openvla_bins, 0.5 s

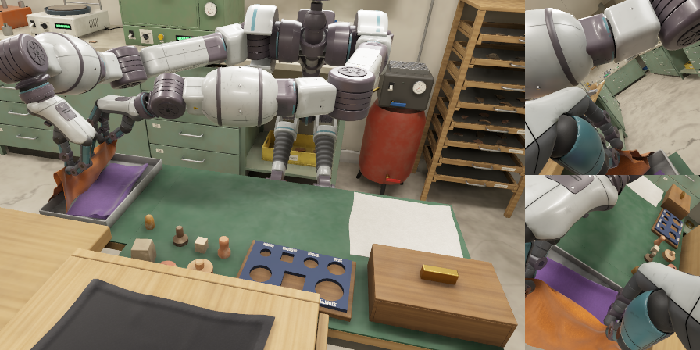R -452 -27 880, -34 76 55, 91 41 1, 0, tips 20 56 151, 29 68 154, 6 65 152. L -421 -103 1011, -48 70 53, 85 52 8, 0, tips 21 -53 151, 33 -68 153, 6 -68 153. Camera 576, 3 -85 -53

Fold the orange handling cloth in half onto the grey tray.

146 144 134 127 131 123 1 128 128 128 128 128 128 128 128 128 146 143 134 126 134 118 0 128 128 128 128 128 128 128 128 128
